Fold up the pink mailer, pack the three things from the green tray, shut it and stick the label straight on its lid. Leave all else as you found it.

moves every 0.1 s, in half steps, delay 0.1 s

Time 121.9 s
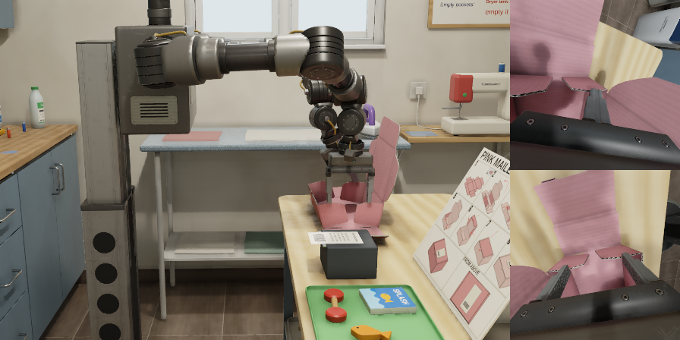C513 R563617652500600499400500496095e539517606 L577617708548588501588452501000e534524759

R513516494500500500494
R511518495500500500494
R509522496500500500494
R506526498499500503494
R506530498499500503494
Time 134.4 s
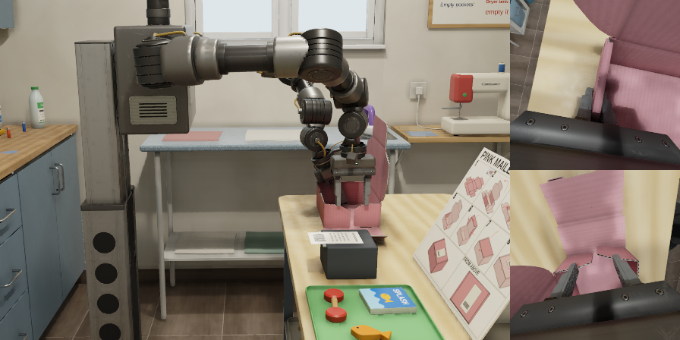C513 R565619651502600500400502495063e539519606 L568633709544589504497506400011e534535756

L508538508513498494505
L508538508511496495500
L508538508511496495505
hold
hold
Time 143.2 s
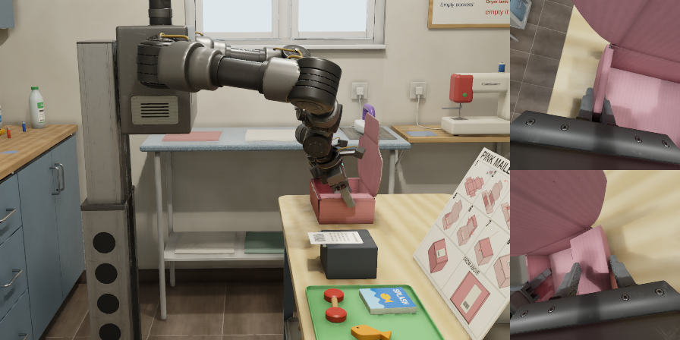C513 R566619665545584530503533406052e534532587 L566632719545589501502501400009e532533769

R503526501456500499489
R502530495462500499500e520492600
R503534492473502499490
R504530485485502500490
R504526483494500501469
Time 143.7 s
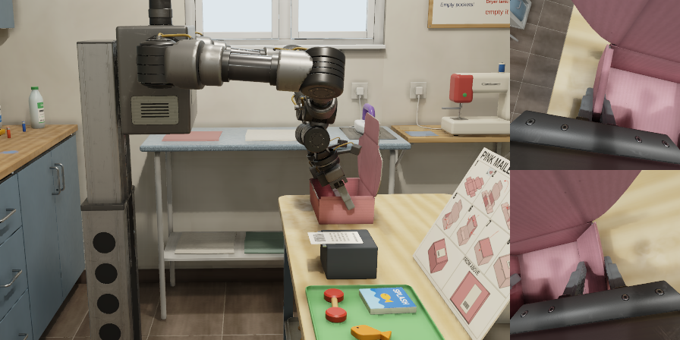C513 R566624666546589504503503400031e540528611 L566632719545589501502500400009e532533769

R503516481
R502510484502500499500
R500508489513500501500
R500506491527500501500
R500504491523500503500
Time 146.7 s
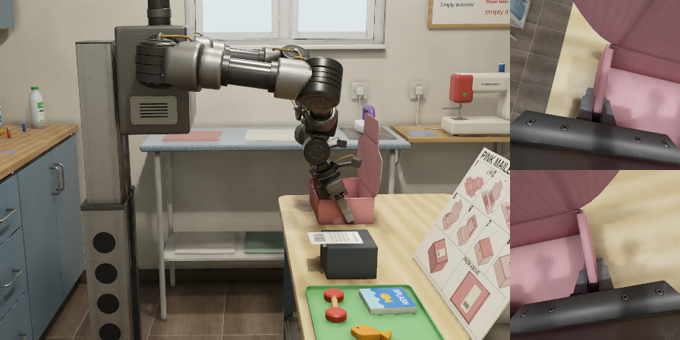C513 R566633662544590497504495400011e539535614 L566632719545589501502500400009e532534769

R507538486486504493505
R505538487488506492510
hold
hold
R509534496
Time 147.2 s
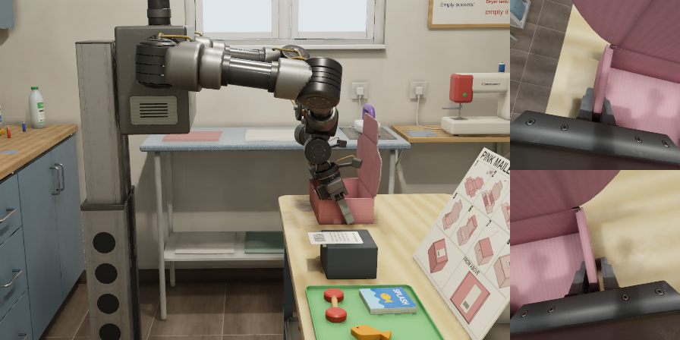C513 R566634661542591493504491400022e539535617 L566632719545589501502500400009e532534769

R509534500
R512534502495502483500
R517534504495502478500 L504506500501500497521
R519534505496502476500 L505506502
R519532505
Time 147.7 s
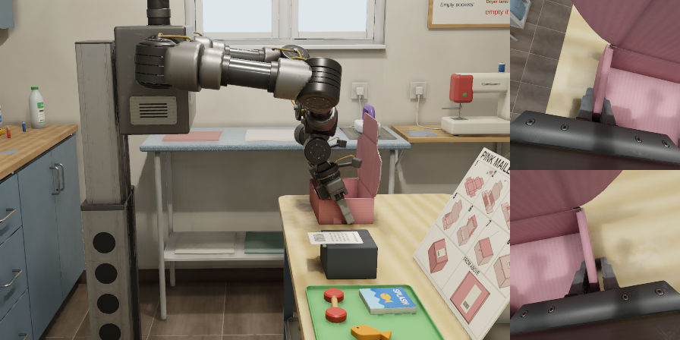C513 R566633661543590492504490401022e539535617 L565632719546589501502500400009e532534769

R517526504501506482500e497522519 L505506502
R512516503503506486508e500512509
R509498500507506491500e501494493 L505500502
R504482500508506494500e501488482 L505492502
R504480498507506495500e501486487
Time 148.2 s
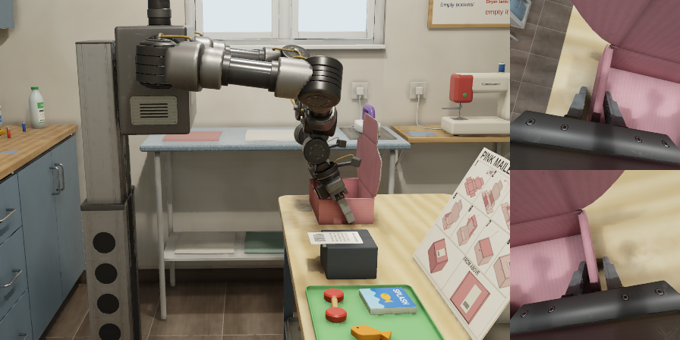C513 R566633662544590496505493400030e539534616 L565632719545589501503500400030e532534769

R500486496 L501494497
hold
hold
hold
R501502502
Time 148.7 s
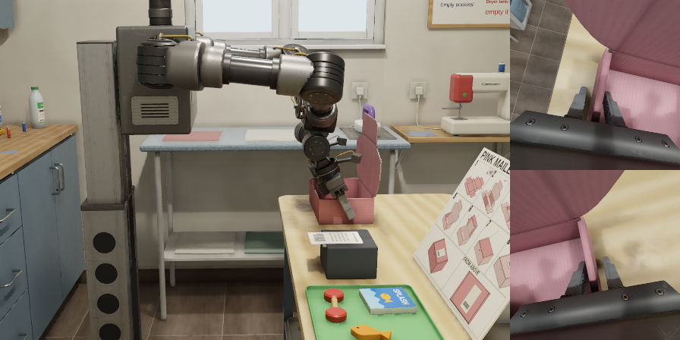C513 R566630662546589498502496400030e540532613 L566631719546589501502500400030e532533769

hold
hold
hold
hold
L500500500
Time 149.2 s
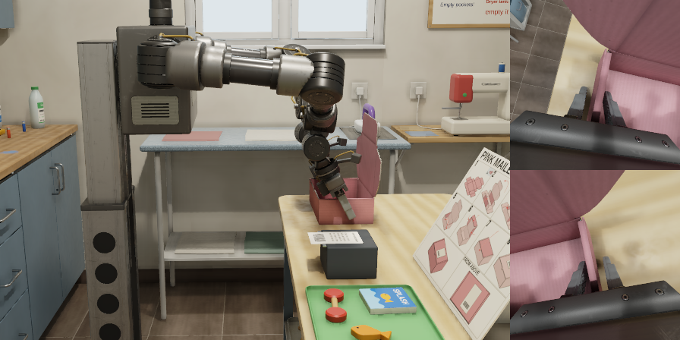C513 R566630662546589497502496400030e540532614 L566631719546589501502500400030e533533769

R498502501 L496498502
hold
L496498502
R497500499
hold
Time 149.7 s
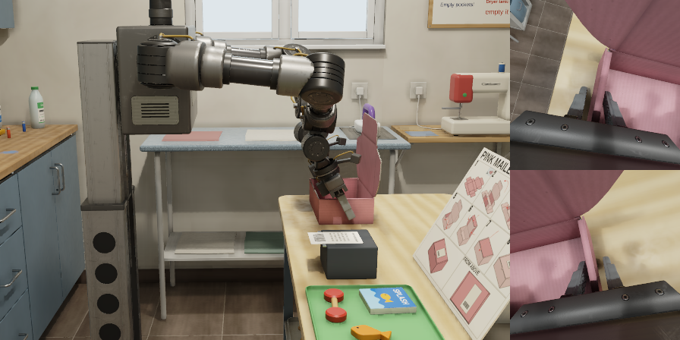C513 R566630662546589497502496400030e540532614 L566630719546589501502500400030e533532769

hold
L498510501505500502496
L496520502512500502500
L495528504516502502500
L498526505515500500496
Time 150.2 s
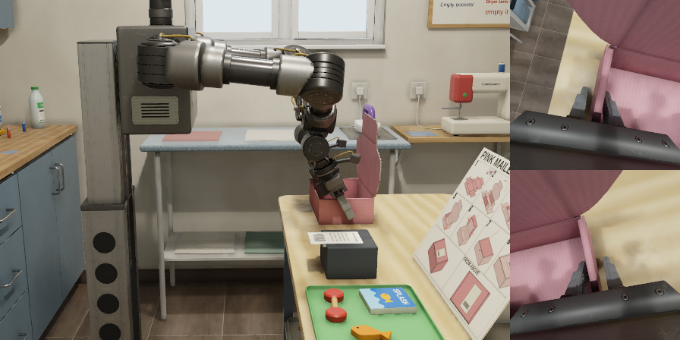C513 R566630662546589497502496400030e540532614 L565632719546589504502503400026e533533767

L500530504514500498500
R503502501 L501532502511500495500
L504534498508500492500
L506534498506498489500
L509534496504498483500
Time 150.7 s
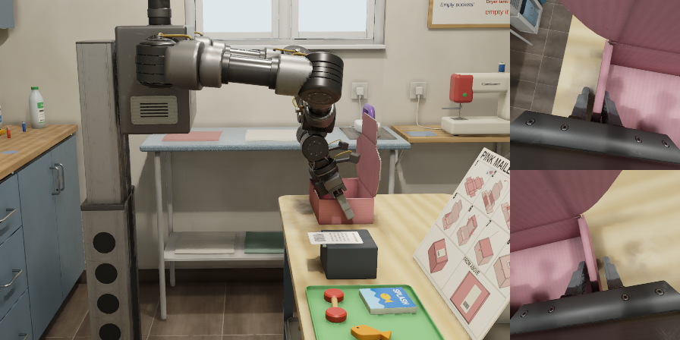C513 R566630662546589497502496400030e540532614 L565633720542590511500512401022e534534761

L511534495505498481500
L513534494504498479500
L514532496504496479500
L511524495498496481500
L508514494494494485508
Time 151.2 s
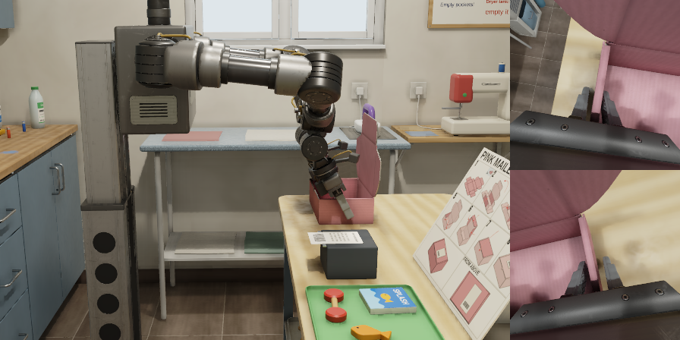C513 R565630662546589497502496400030e540532614 L565633720544589510499512401022e533534762

L505496496490494491500
L499480498489492494500
L501478502493494494500
L499486503
R499498503 L499496503
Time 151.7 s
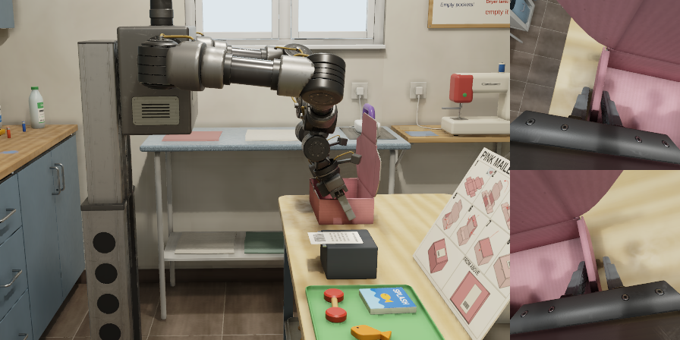C513 R566630662546589497502496400030e539532613 L565630719545589504501504400029e533532767

hold
R501502502
hold
hold
hold
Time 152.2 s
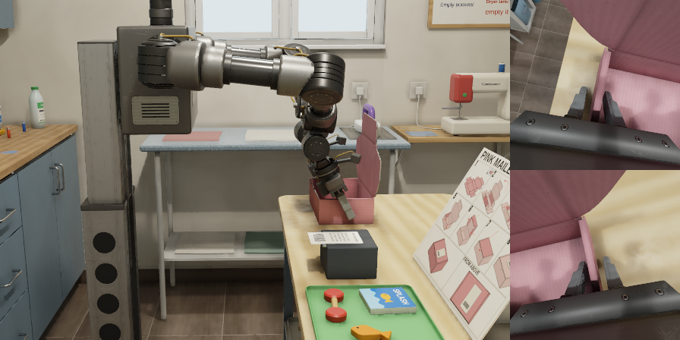C513 R566630662546589497502496400030e540532614 L565630719546589504502504400030e533532767

R480446498 L486460497e504466500
R461394491 L473420499498500501505e504432505
R452370464 L469388505496502506500
R451396427500500500540e488394442 L472390516491502515500
R461438386501500502540e476420399 L488396533486502523500
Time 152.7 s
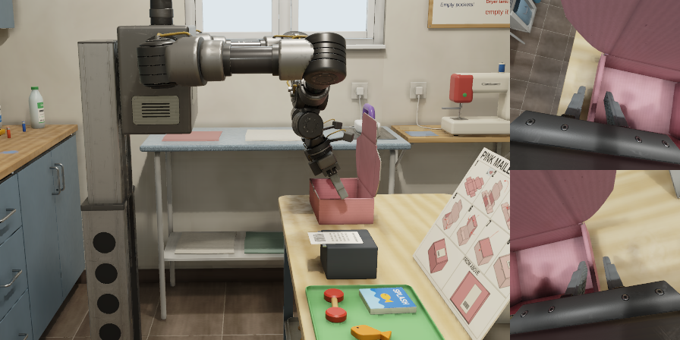C513 R559612658546589498502497400030e540520611 L561615720544590502501502400035e533522768

R474470359500500504540 L506404550482502529500
R483496346501500506540 L521414563479502533500
R492498342501498506539 L528418571478504534500
R496500345501498506500e402510318 L530422574479504533500
R500500345501498506500e387510335 L527428571480504530500
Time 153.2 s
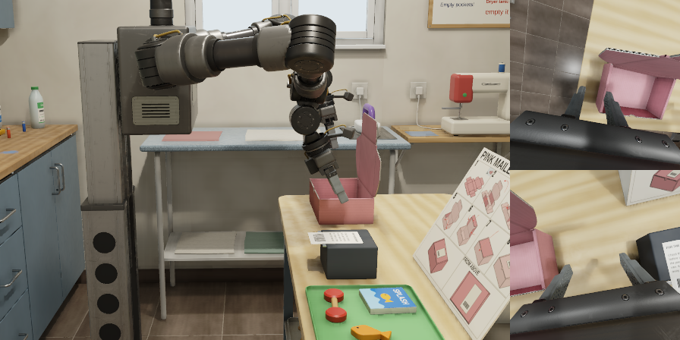C513 R555607625543590499503497400094e529511578 L563594733521597487500487401035e524507791

R503500346502498504500e374516350 L519450549485502522500
R505500345502498504500e370518371
R505500345502496504500e367524390
R507502345500496504500e378532414
R505502345500498504500
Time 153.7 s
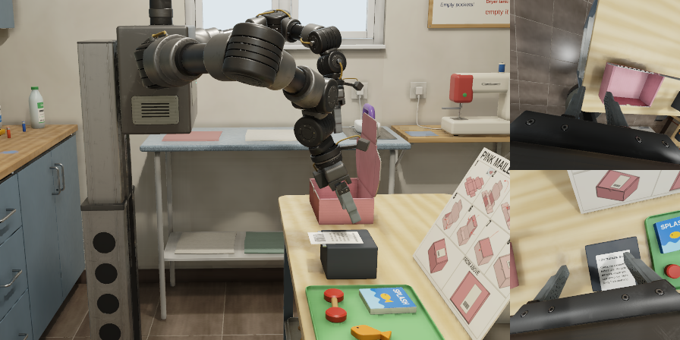C513 R556607588540592501505499400100e500515543 L567586741509597479501479402035e519503799

R504504348500498504500
R505510350502498504500
R505518350500498504500
R505522345500498504500
R504520359500498504500e482504493 L500500500
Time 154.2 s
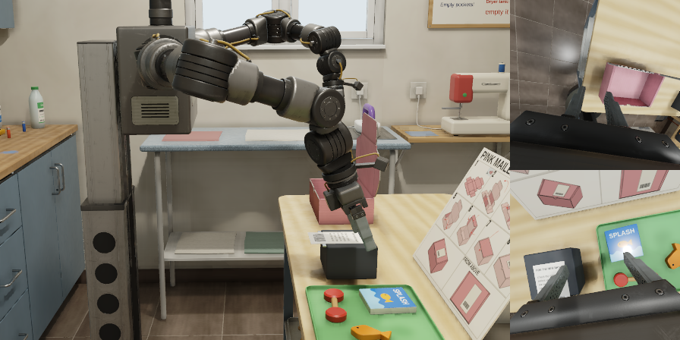C513 R557609551536593502507500400100e478521532 L566586741509597479501479402035e519503799

R502514405e497500499
R502504460
hold
hold
hold
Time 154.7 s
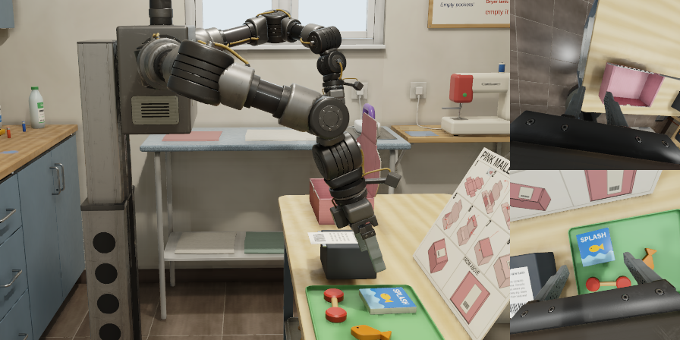C513 R557611535534594503508500400100e476521531 L567586741509597479501479402035e519503799

hold
R512536502
R523570503
R529594502
R531590502
